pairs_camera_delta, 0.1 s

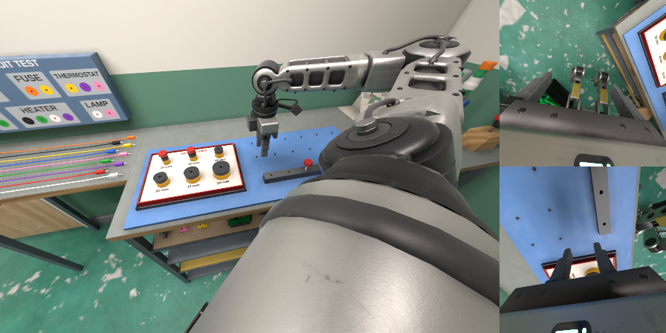R 39 -60 535, 0 70 72, 22 70 -68, 41. L -338 108 114, 0 70 72, 60 -58 56, 110. Base. Head -53 46. Camera 1214, 0 -70 -72

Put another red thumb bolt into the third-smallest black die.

R: position x=+49 y=+6 z=-5 rotation rx=-0.2 ry=-4.5 rz=-5.4 | L: position x=+0 y=+0 z=+0 rotation rx=+0.0 ry=+0.0 rz=+0.0 | base forward=+0 left=+0 turn_left=+0.0 | head pan=+0.1 tilt=+0.0
